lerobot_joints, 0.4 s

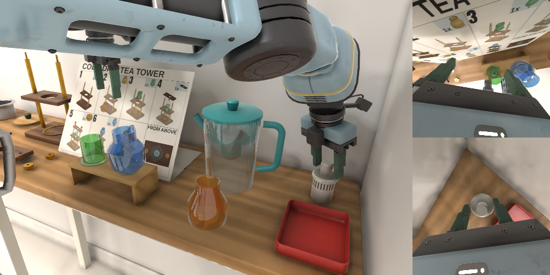R joints 95 12 -122 35 -75 56 -143, 672 -237 87, 23 -6 -97, -22 -97 1, 52. L joints 92 59 -84 127 86 -92 68, 353 249 220, 0 0 -100, 0 -100 0, 110. Torso joints 504. Base. Camera 97 -513 412, 56 72 -41, 79 -62 0
{"right_j1.pos": 95.0, "right_j2.pos": 11.8, "right_j3.pos": -121.8, "right_j4.pos": 35.0, "right_j5.pos": -74.5, "right_j6.pos": 56.0, "right_j7.pos": -143.1, "right_grip.pos": 47, "left_j1.pos": 92.4, "left_j2.pos": 59.3, "left_j3.pos": -84.0, "left_j4.pos": 127.5, "left_j5.pos": 85.9, "left_j6.pos": -91.7, "left_j7.pos": 68.0, "left_grip.pos": 100, "t1.pos": 504.5, "forward.pos": 0.0, "left.pos": 0.0, "turn_left.pos": 0.0}

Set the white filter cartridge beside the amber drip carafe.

{"right_j1.pos": 94.4, "right_j2.pos": 11.5, "right_j3.pos": -121.8, "right_j4.pos": 34.3, "right_j5.pos": -74.6, "right_j6.pos": 55.6, "right_j7.pos": -143.3, "right_grip.pos": 47, "left_j1.pos": 92.4, "left_j2.pos": 59.3, "left_j3.pos": -84.0, "left_j4.pos": 127.5, "left_j5.pos": 85.9, "left_j6.pos": -91.6, "left_j7.pos": 68.0, "left_grip.pos": 100, "t1.pos": 504.6, "forward.pos": -0.1, "left.pos": -0.1, "turn_left.pos": 0.0}
